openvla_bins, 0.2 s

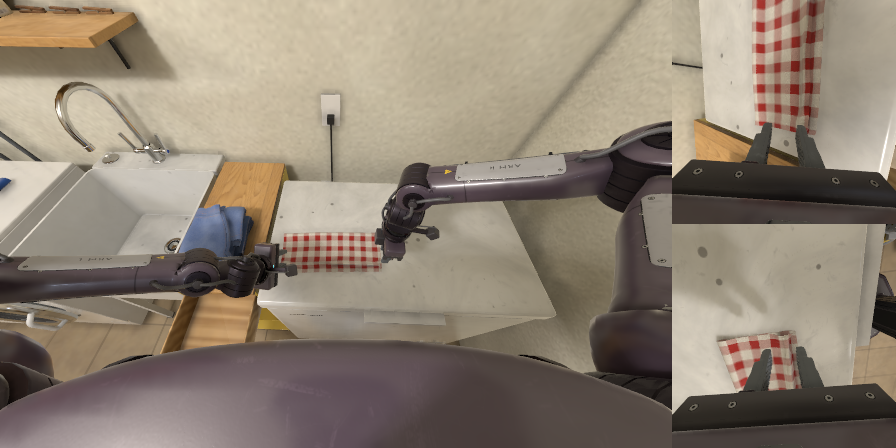R 146 88 668, -3 55 83, -7 83 -55, 30. L -160 103 665, 18 -3 98, -6 100 4, 30. Base. Head 0 56. Camera 1543, 0 -56 -83

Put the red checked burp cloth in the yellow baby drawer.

126 121 131 126 134 137 105 131 130 126 122 125 113 104 128 128 128 128 128
